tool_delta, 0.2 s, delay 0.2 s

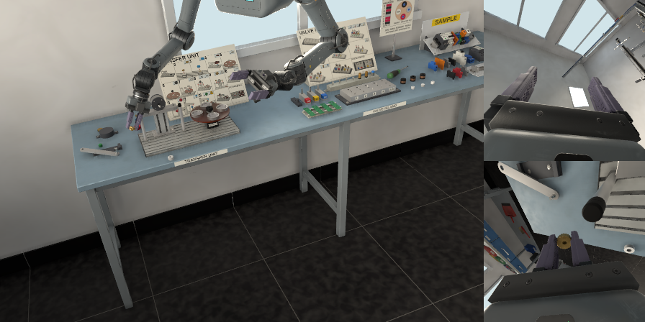R -551 911 1729, -39 86 -34, 81 49 32, 26. L -50 629 1420, -67 -28 -69, 57 40 -71, 94. Base. Camera 1871, -5 55 84, 100 9 0

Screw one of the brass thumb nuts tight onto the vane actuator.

R469524449506507472475 L500500500 B500500500
